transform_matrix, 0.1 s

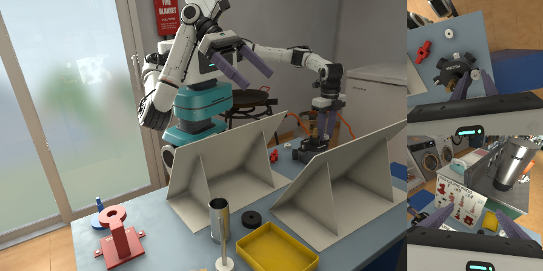R 516 -237 414, 78 11 -62, 14 -99 0, 128. L 546 188 92, 0 0 -100, 33 94 0, 37. Base. Camera 936 -824 574, -68 61 -41, 69 72 -8
right matrix: 0.612 0.140 0.778 0.516 0.086 -0.990 0.110 -0.237 0.786 0.000 -0.618 0.414; gripper: 0.128
left matrix: -0.942 0.334 0.000 0.546 0.334 0.942 -0.001 0.188 0.000 -0.001 -1.000 0.092; gripper: 0.037
base: 0.000 0.000 0.000

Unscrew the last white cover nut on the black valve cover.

left matrix: -0.861 0.509 -0.001 0.546 0.509 0.861 -0.002 0.188 0.000 -0.002 -1.000 0.092; gripper: 0.022
